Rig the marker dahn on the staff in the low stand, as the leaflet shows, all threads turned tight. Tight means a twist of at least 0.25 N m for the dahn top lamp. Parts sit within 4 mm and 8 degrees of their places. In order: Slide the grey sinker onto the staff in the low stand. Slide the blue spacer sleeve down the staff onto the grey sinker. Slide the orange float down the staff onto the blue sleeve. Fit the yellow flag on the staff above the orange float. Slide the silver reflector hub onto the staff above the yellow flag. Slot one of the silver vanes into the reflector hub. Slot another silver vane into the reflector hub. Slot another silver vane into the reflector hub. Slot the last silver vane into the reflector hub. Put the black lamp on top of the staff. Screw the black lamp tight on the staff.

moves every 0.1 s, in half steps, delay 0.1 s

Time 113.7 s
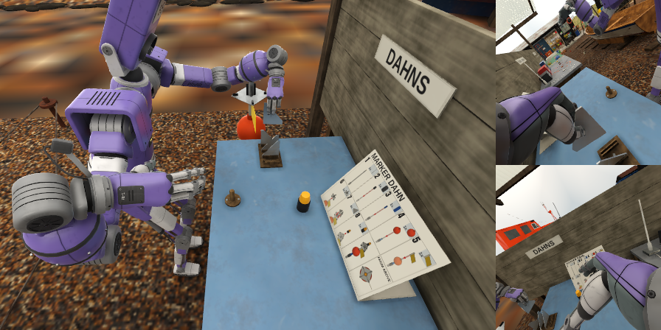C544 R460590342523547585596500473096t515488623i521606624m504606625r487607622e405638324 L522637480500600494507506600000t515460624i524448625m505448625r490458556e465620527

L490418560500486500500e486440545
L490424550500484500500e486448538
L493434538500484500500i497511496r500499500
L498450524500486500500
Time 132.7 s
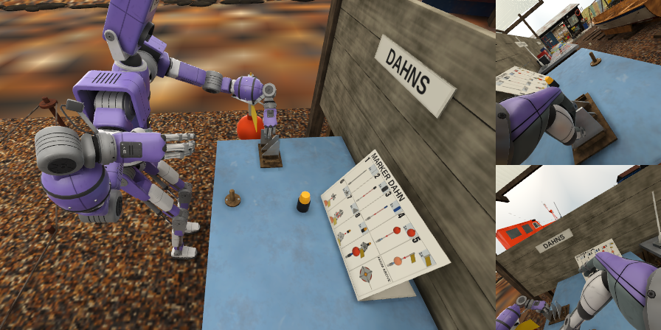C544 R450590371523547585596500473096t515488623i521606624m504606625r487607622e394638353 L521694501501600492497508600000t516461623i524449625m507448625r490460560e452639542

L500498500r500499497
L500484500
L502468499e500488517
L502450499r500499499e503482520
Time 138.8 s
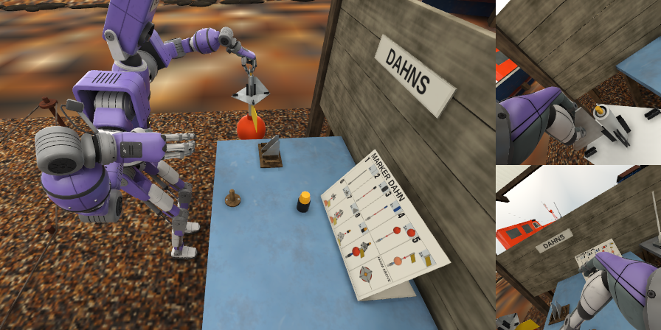C544 R450590371523547585596500473096t515488623i521606624m504606625r487607622e394638353 L499649587507600505401508485000t515462624i524449624m506448624r490457556e399617593

L499530498
L499516498
hold
L500500500
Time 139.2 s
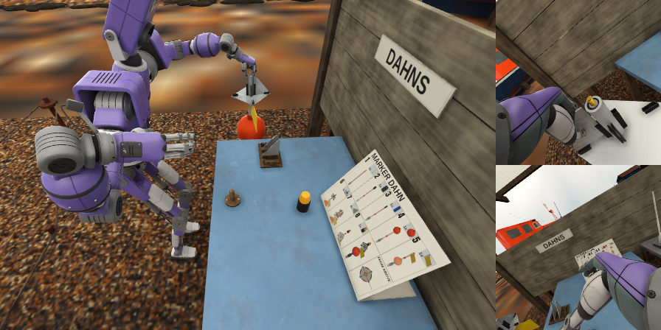C544 R450590371523547585596500473096t515488623i521606624m504606625r487607622e394638353 L499654586507600505401508485000t515462624i524449624m506448624r490457556e399618593

hold
Li497510496m500506497
L500504500
L500510500
L500516500
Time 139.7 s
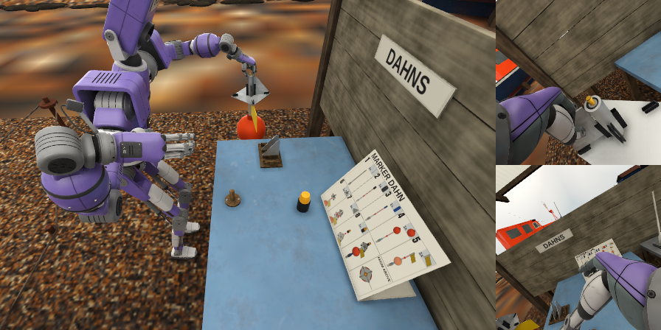C544 R450590371523547585596500473096t515488623i521606624m504606625r487607622e394638353 L499654586507600505401508485000t515462624i524449625m506448625r490457556e399618593

L500516500
L502514499
L500512500
L500506500
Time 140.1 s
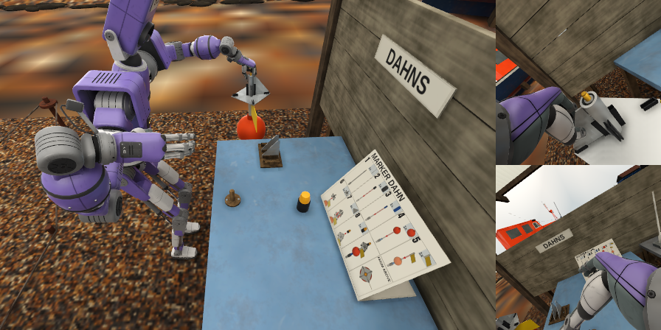C544 R450590371523547585596500473096t515488623i521606624m504606625r487607622e394638353 L499658586507600505401508485000t515462624i524449625m506448625r490457556e398620593

L500502500
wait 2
Lt501492498i499505498m500503499
Lt501500500i500501500m500501500
Lt500501500i500499500m500499500
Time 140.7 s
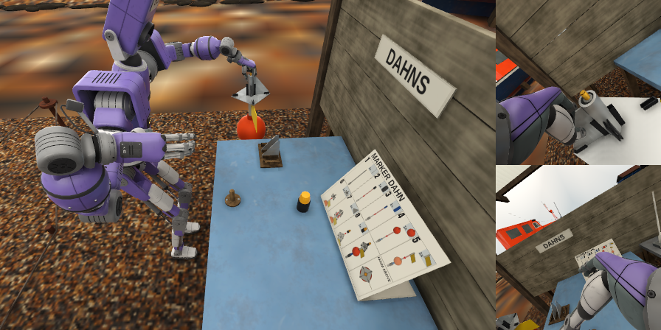C544 R450590371523547585596500473096t515488623i521606624m504606625r487607622e394638353 L499658586507600505401508485000t515462624i524449625m506448625r490457556e398620593

Lt500501500i500498500m500498500
Lt500501500i500497500m500497500
Lt500502500i500497500m500497500
Lt500509500i500489500m500490500r500502504
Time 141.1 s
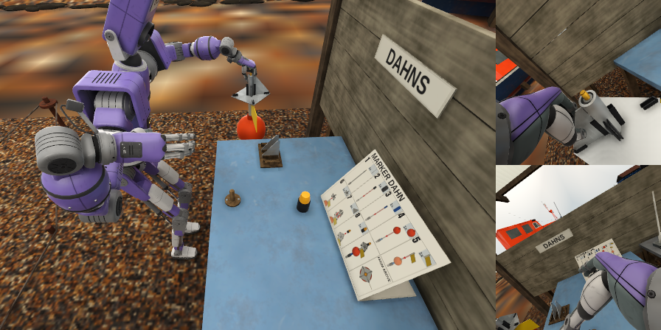C544 R450590371523547585596500473096t515488623i521606624m504606625r487607622e394638353 L499658586507600505401508485003t515464624i524446625m506445625r490457556e398620593

Lt500509500i500488500m500489500r500501505
Lt500506500m500491500r500501505
Lr500501505
Lt500501500r500501504
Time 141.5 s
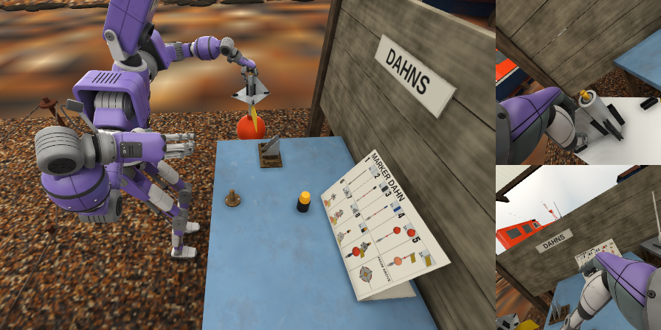C544 R450590371523547585596500473096t515488623i521606624m504606625r487607622e394638353 L499658586507600505401508485023t515472624i524434625m506434625r490458561e398620593

Lr500501504
L500492500
L499476498
L496454498
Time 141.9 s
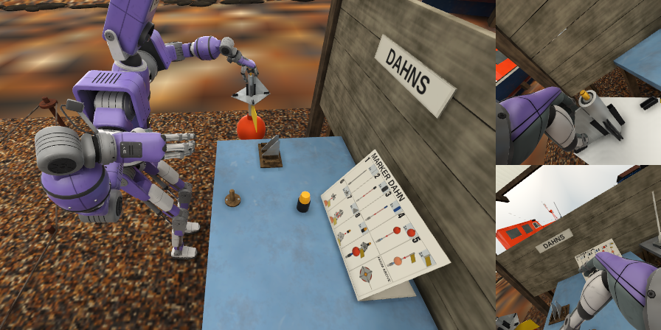C544 R450590371523547585596500473096t515488623i521606624m504606625r487607622e394638353 L499658586507600505401508485024t515473624i524434625m506434625r490459566e398620593

L496434498
L496418498
L495406496
L502408493500506500500t500498500m500501500
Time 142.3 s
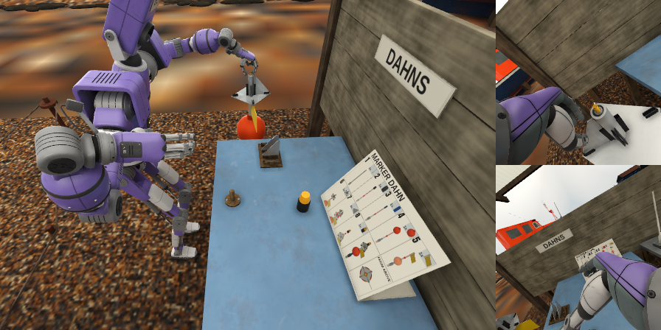C544 R450590371523547585596500473096t515488623i521606624m504606625r487607622e394638353 L499645586507600505401508485024t515473624i524434625m506434625r490459566e399616594

L513420488500516500500t500494499i499503500m500503500r500500498
L527446482502526499500t500498500i500501500m500501500r500501500
L539478478500532497500t500501500
L545504477500538497500m500499500r500500501
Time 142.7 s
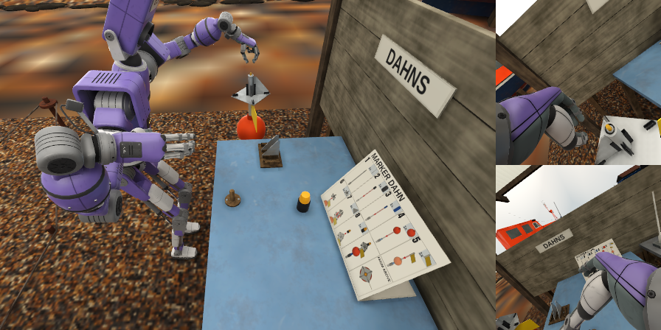C544 R450590371523547585596500473096t515488623i521606624m504606625r487607622e394638353 L502628583508600505400509499019t515470624i523435625m506435625r490460565e410617591

L546512471500538497500i500499500
L546514461500538497500
L547516450502538496500
L548518437504538495500
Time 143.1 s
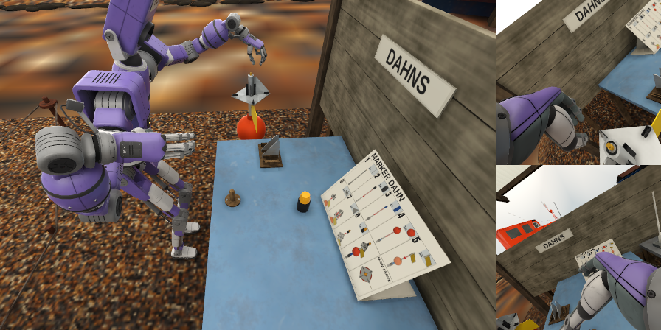C544 R450590372523547585596500473096t515488623i521606624m504606625r487607622e394638353 L511630577511599502403510523022t515472624i524434625m506435625r490460566e418620587

L548520424505538494500
L547522413505536494500
L547526403508536494500
L543528401508534494500
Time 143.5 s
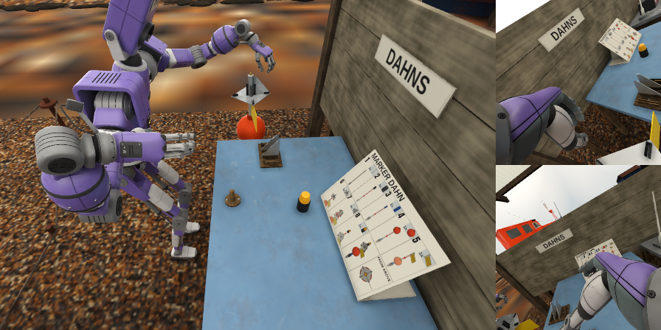C544 R450590372523547585596500473096t515488623i521606624m504606625r487607622e394638353 L521634561515599502414512549023t515472624i524434625m506435625r490460566e430624580

L537530400507534492500
L530536400507536492500
L523540400505538494500
L514544402505536494500
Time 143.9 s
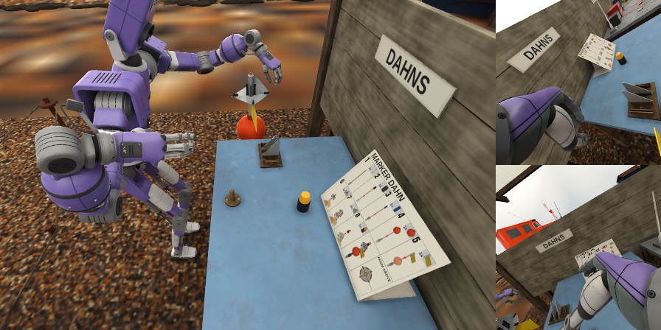C544 R450590371523547585596500473096t515488623i521606624m504606625r487607622e394638353 L530642537521598503433512573023t515472624i524434625m506435625r490460566e442629568

L505548404505536494500
L498554404505538494500
L494558405505538494500
L491560407505536496500
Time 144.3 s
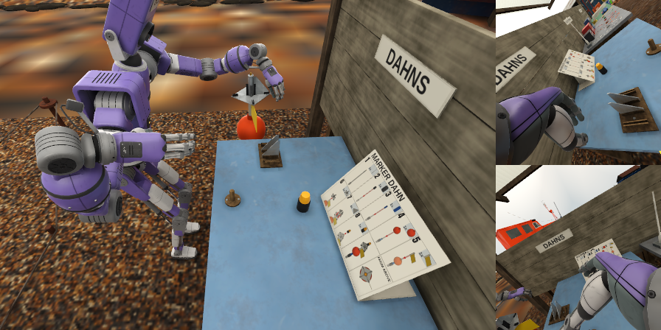C544 R450590371523547585596500473096t515488623i521606624m504606625r487607622e394638353 L531651519525597501453512587023t515472624i524434625m506435625r490460566e445633561

L486560408505534496500
L479564408505532496500
L477564412503530498500
L475562416502528499500
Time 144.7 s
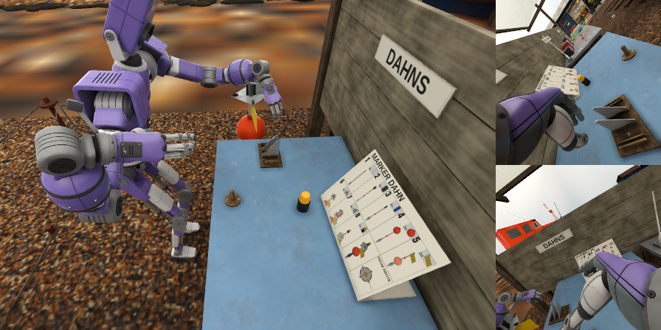C544 R450590371523547585596500473096t515488623i521606624m504606625r487607622e394638353 L528666497528596497479509597023t515472624i524434625m506435625r490460566e448641550

L478556427503524500500
L480546440503520500500
L487530460502514499500
L492520476
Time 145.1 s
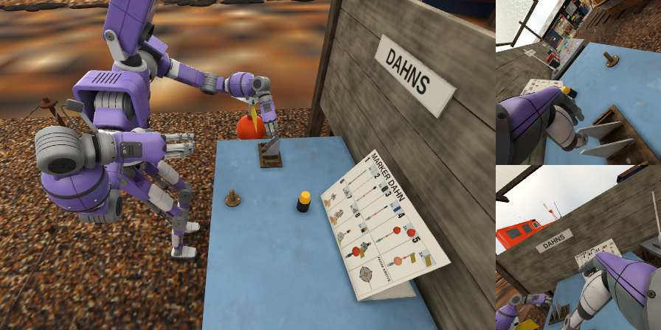C544 R450590371523547585596500473096t515488623i521606624m504606625r487607622e394638353 L524675484528596495494507600023t515472624i524434625m506435625r490460566e449644544

L497508490500502500500
hold
hold
hold
L503510500
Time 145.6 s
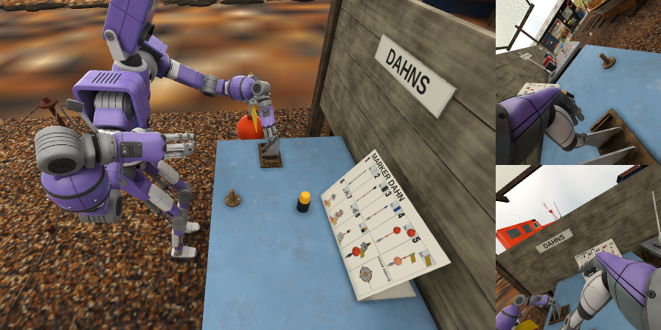C544 R450590371523547585596500473096t515488623i521606624m504606625r487607622e394638353 L523678480528596494498507600023t515472624i524434625m506435625r490460566e449645542

L507524500
L512538496
L514544495
L514546495499502498500
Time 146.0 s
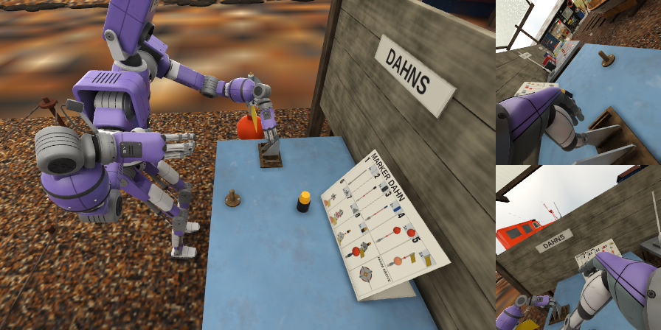C544 R450590371523547585596500473096t515488623i521606624m504606625r487607622e394638353 L524683480528596494498507600023t515472624i524434625m506435625r490460566e449645540

L512542496
L510536497
L508526497
L504514499
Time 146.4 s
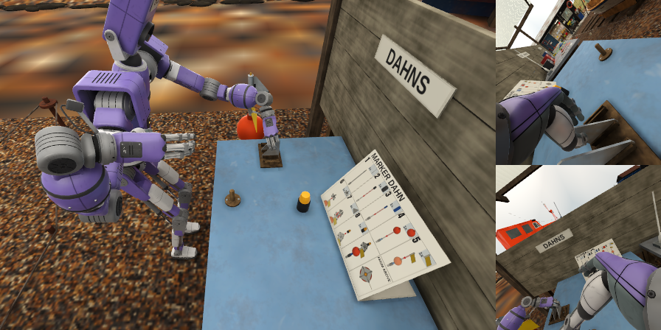C544 R450590371523547585596500473096t515488623i521606624m504606625r487607622e394638353 L527691479528596493499507600023t515472624i524434625m506435625r490460566e449647536

hold
hold
Lt500496500i500504500m500504500
hold
Li500504500m500505500
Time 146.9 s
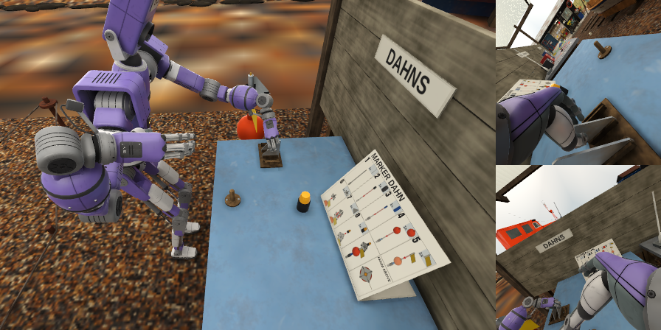C544 R450590371523547585596500473096t515488623i521606624m504606625r487607622e394638353 L527693479528596493499507600019t515470624i524436625m506436625r490460566e449647535

Lt500497500i500504500m500505500
Lt500497500i500504500m500505500
Li500505500m500505500
Lt499497500i500505500m500505500
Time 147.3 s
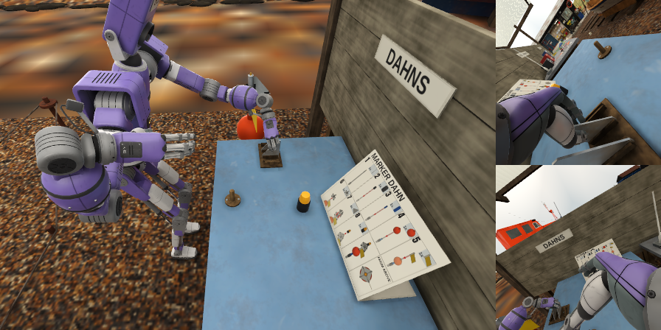C544 R450590371523547585596500473096t515488623i521606624m504606625r487607622e394638353 L527693479528596493499507600009t516466624i524441625m506443625r490460566e449647535

Lt499497500i500505500m500505500
Lt500497500i500505500m500505500
Lt500496500i500505500
Lt501500500i500501500m500501500
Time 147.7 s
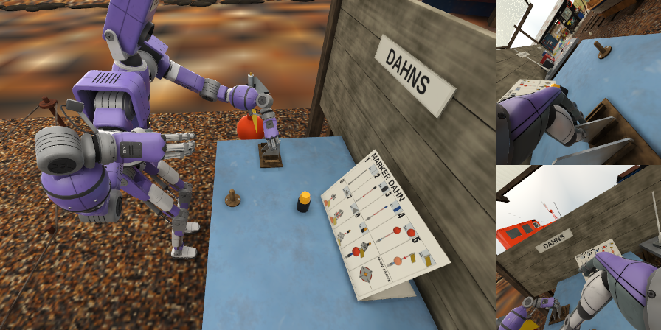C544 R450590371523547585596500473096t515488623i521606624m504606625r487607622e394638353 L527693479528596493499507600001t515464624i524447626m506448626r490460566e449647535

Lt501493498i499503499m500503498r500500499
Lt501485495i498506497m499507496r500500497
Lt502480492i498508496m499509495
Lt502482493r500500497
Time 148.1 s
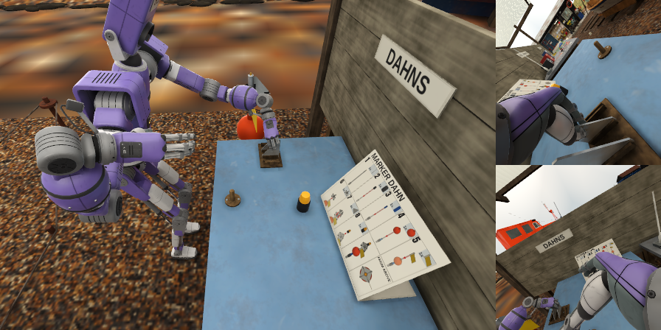C544 R450590371523547585596500473096t515488623i521606624m504606625r487607622e394638353 L527693479528596493499507600000t515462624i524448625m506449625r490460564e449647535

Lt502481493i498509496m499510495r500500497
Lt502482493
Lr500500497
hold
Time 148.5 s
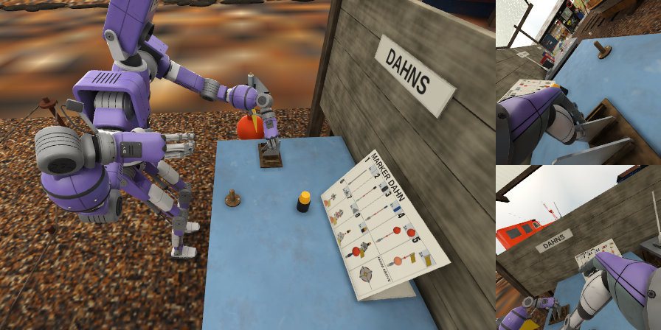C544 R450590371523547585596500473096t515488623i521606624m504606625r487607622e394638353 L527693479528596493499507600000t515461624i524448625m505449625r490460560e449647535

L500492500r500499497
L500476497
L502458499
L502442499r500499498
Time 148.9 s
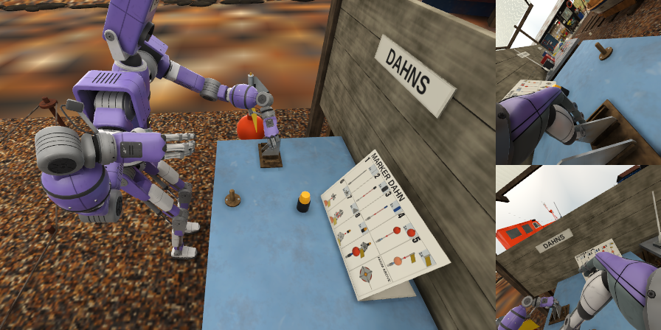C544 R450590371523547585596500473096t515488623i521606624m504606625r487607622e394638353 L527689479528596493499507600000t515461624i524448625m505449625r490459557e450646536

L500424497e513474520
L499408498500496500500
L493406498500488500500
L489410496499476498500
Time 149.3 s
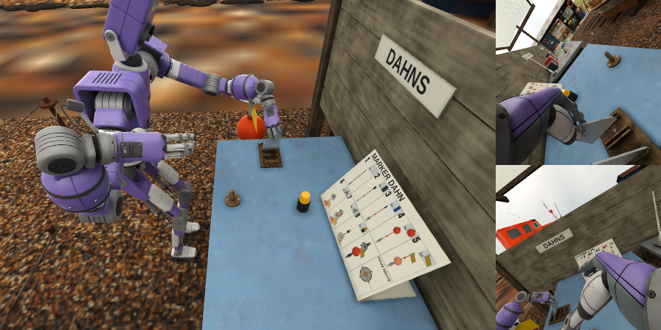C544 R450590371523547585596500473096t515488623i521606624m504606625r487607622e394638353 L527671478529596495495507600000t515461624i524448625m505449625r490458556e452640540

L485422494500466500500
L483430498500462500500
L484442505498462501500
L482446513498462501500
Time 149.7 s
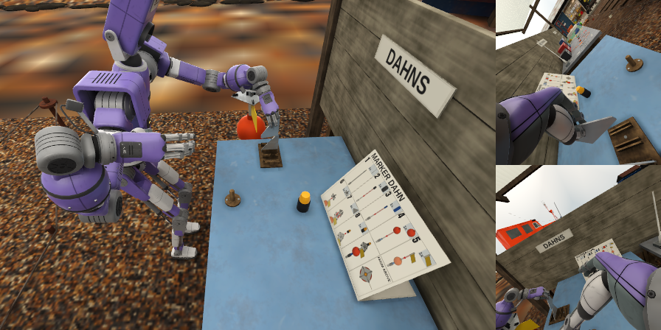C544 R450590371523547585596500473096t515488623i521606624m504606625r487607622e394638353 L524657478530595501473507596000t515461624i524448625m505449625r490458556e452639543

L482450523500462500500t501482493r500499500
L483456530500462500500
L483458538500462500500
L481458542498462501500
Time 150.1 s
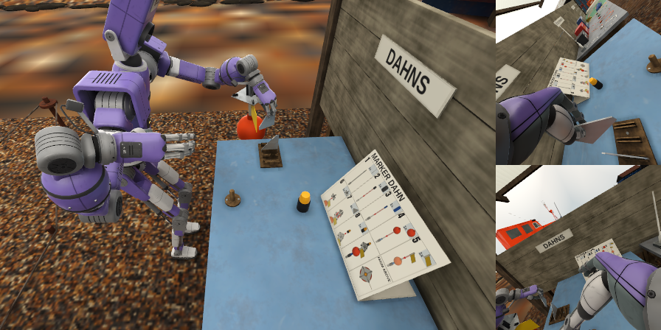C544 R450590371523547585596500473096t515488623i521606624m504606625r487607622e394638353 L520646485528595510444508583000t515461624i524448625m505449625r490457556e451637548

L483462548500464500500
L484466552501462502500
L481468559501462502500
L482470563500462500500
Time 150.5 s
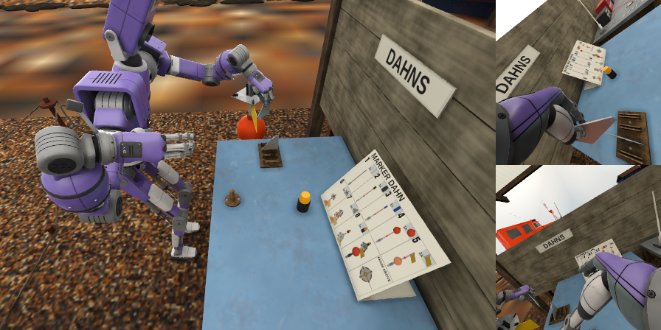C544 R450590371523547585596500473096t515488623i521606624m504606625r487607622e394638353 L516638496524596517424508564000t515461624i524448625m505449625r490457556e450635553

L481474569500462500500
L481476574500462500500
L483480580501462502500
L482482586501462502500
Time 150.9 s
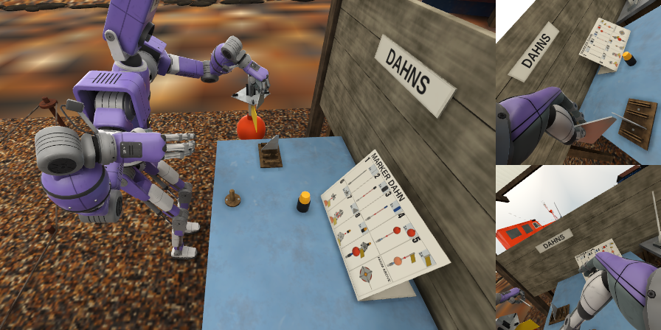C544 R450590371523547585596500473096t515488623i521606624m504606625r487607622e394638353 L512633512519596523409508541000t515461624i524448625m505449625r490457556e446633560

L481484592501462502500
L480488600500462500500
L481494604500464500500
L483498608501466502500
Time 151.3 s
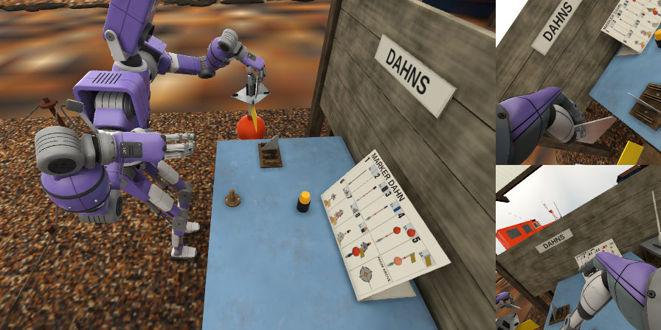C544 R450590371523547585596500473096t515488623i521606624m504606625r487607622e394638353 L507631533512596526401508514000t515461624i524448625m505449625r490457556e439631569

L483500605501468502500t500482493m500511494
L485504596500472500500
L488512584502478499500
L491524562503486500500
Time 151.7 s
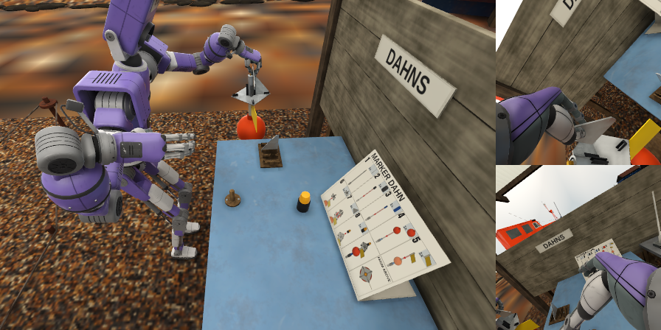C544 R450590371523547585596500473096t515488623i521606624m504606625r487607622e394638353 L504631551506596528400508495000t514462624i524449625m503449625r490457556e432630576

L494530542501492502500
L496530528500496500500
L499522516m502511493
L499510506
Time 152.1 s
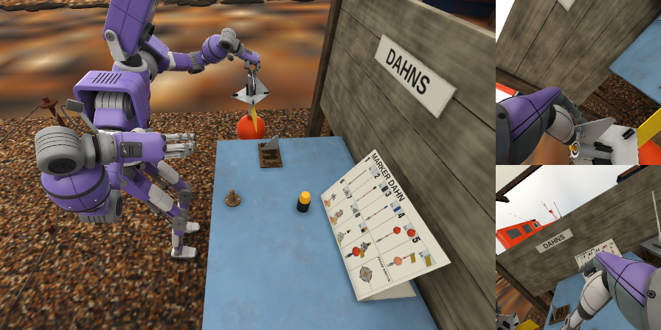C544 R450590371523547585596500473096t515488623i521606624m504606625r487607622e394638353 L503637560505596529401508490000t514462624i524449625m503450625r490457556e424631581

hold
hold
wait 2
L500504500500502503500
L500508500501504504500t501481492i497510496m502511494
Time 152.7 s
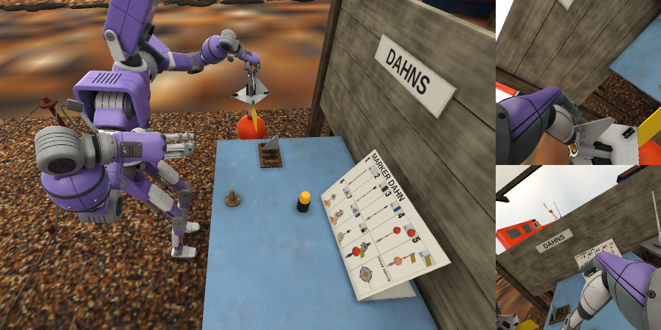C544 R450590371523547585596500473096t515488623i521606624m504606625r487607622e394638353 L503638560504596529401508490000t514462624i524449625m503450625r490457556e423631581

L502510499501506504500
L500510500500506503500
L500512500
L498512501e492498503
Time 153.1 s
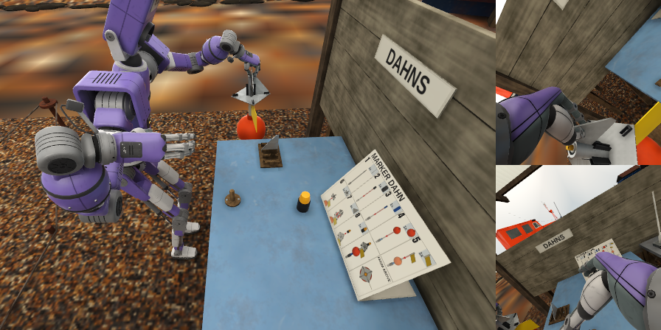C544 R450590371523547585596500473096t515488623i521606624m504606625r487607622e394638353 L503640560503596529400505494000t514462624i524449625m504450625r490457556e423632581

L500512500e494498505
L501512502
hold
hold
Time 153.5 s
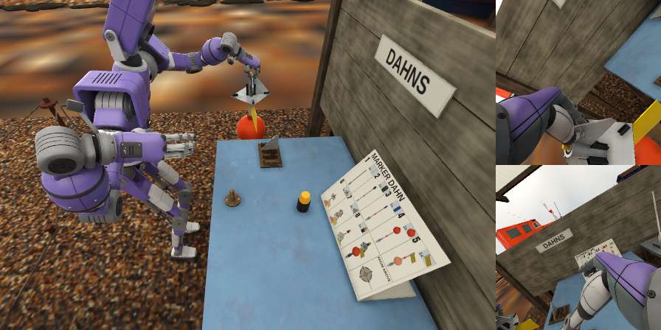C544 R450590371523547585596500473096t515488623i521606624m504606625r487607622e394638353 L503643560503596529400505494000t514462624i524449625m504450625r490457556e422632582

hold
hold
L500512500
L500526500500498500500
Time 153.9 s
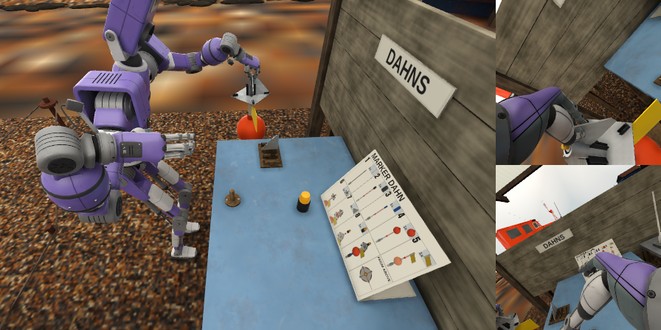C544 R450590371523547585596500473096t515488623i521606624m504606625r487607622e394638353 L503643560503596529400505494000t514462624i524449625m504450625r490457556e422632582

L498536501
L498542501502498499500
L500538503
L500530500502498499500
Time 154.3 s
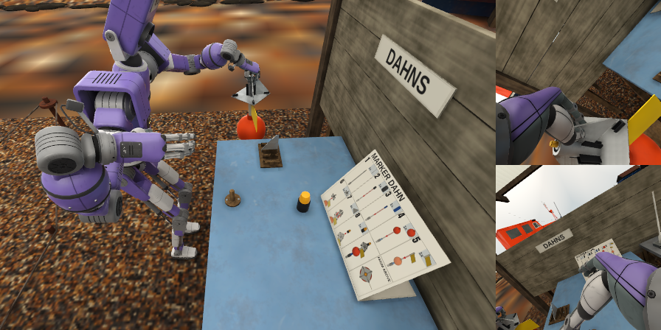C544 R450590371523547585596500473096t515488623i521606624m504606625r487607622e394638353 L503652561503596529400505493000t514462624i524449625m504450625r490457556e418635582

L500514500
hold
hold
hold
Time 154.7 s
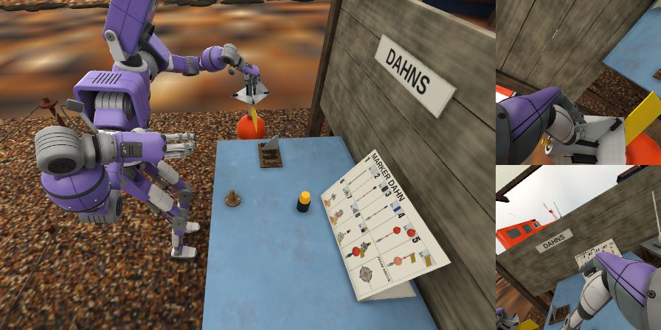C544 R450590371523547585596500473096t515488623i521606624m504606625r487607622e394638353 L503654561503595530400506492000t514462624i524449625m504450625r490457556e417636581

hold
L501502502497498500500
L501506502497496500500
L501512502
L500516500
L500518500
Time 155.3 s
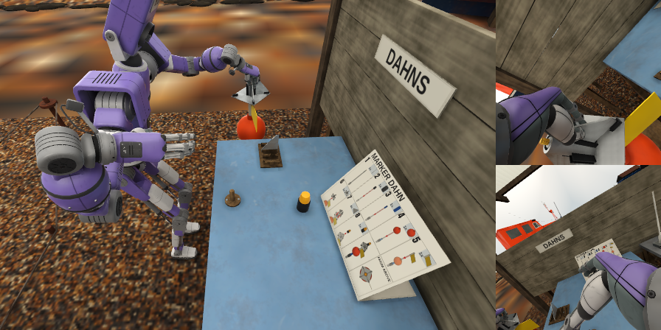C544 R450590371523547585596500473096t515488623i521606624m504606625r487607622e394638353 L503655561503596529401506490000t514462624i524449625m504450625r490457556e417636581

L500516500
L500510500
hold
hold
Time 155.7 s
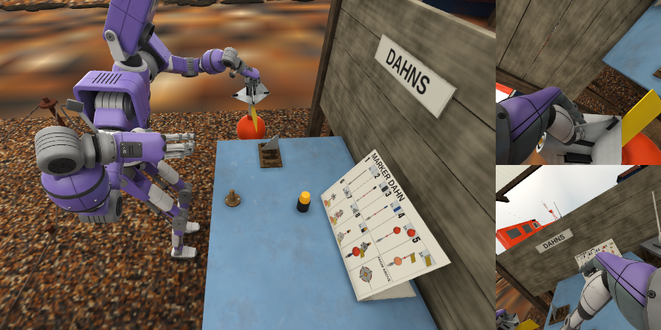C544 R450590371523547585596500473096t515488623i521606624m504606625r487607622e394638353 L503658561503596529401506490000t514462624i524449625m504450625r490457556e416637581

L500502500498500501500t500490497i498505498m501505497
Lt500500501i500501500m500501500
Lt500501500i500499500m500499500
Lt500501500i500498500m499498500
Lt500501499i500497500m499497500
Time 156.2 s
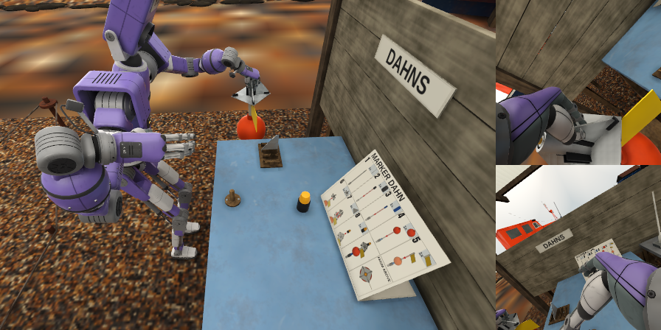C544 R450590371523547585596500473096t515488623i521606624m504606625r487607622e394638353 L503658561502596528401505490001t513464625i524448625m504449625r490457556e416637581

Lt500502499i500497500m499497500
Lt501508500i500490500m500490500r500501504
Lt501509500i500488500m501488500r500501505
Lt501506500i500490500m502490500r500501505
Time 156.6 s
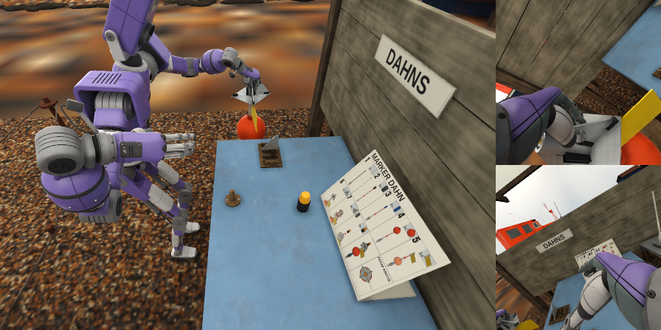C544 R450590371523547585596500473096t515488623i521606624m504606625r487607622e394638353 L503658561502596528401505490013t514469624i524441625m503441625r490458558e416637581

Lt501502500m502494500r500501505
Lm502498500r500501505
Lr500501504
L499492498i500499500
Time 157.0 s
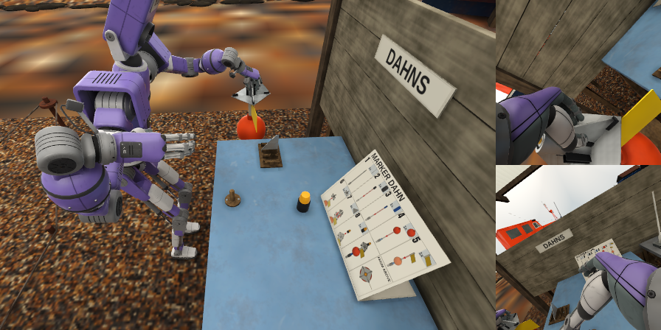C544 R450590371523547585596500473096t515488623i521606624m504606625r487607622e394638353 L503658561502596528401505490024t515473624i524434625m506434625r490459564e416637581

L499478496
L499460488
L500446483
L500432480502498499500
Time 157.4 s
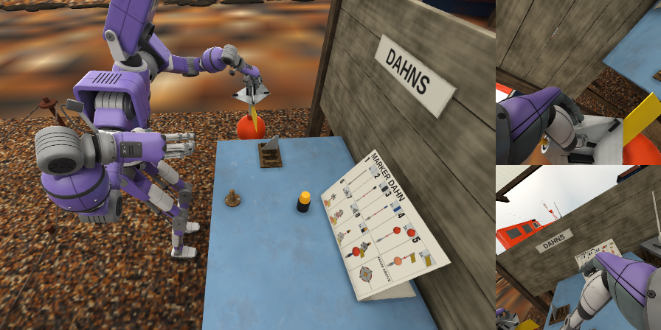C544 R450590372523547585596500473096t515488623i521606624m504606625r487607622e394638353 L503652559502596528401505490025t515473624i524433625m506434625r490459566e420636581

L500424480502496499500
L500422483
L499424486500502500500
L497436490
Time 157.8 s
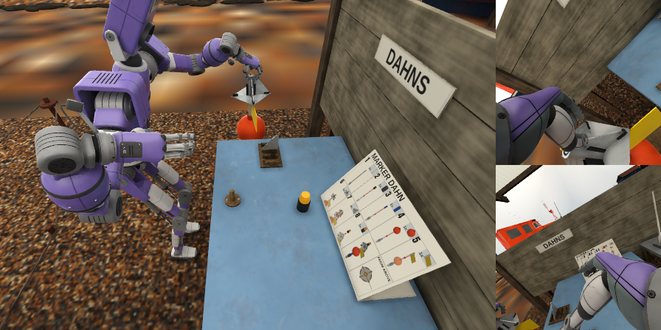C544 R450590371523547585596500473096t515488623i521606624m504606625r487607622e394638353 L503638556503596529401506488025t515473624i524433625m506434625r490459566e427632579

L500454493e522472499
L500472497500502503500e511474504
L500488500
L500498500500500500500
